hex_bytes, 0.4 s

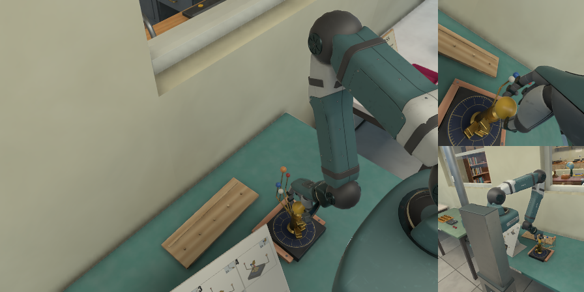R 204 912 578, 0 100 0, -42 0 91, 16, tips 4 24 124, 26 67 125, 7 44 71. Base. Camera 1062, -3 74 67, 100 3 0

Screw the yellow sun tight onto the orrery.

800800800800800800F398487B280B7B4851816800800800800800800
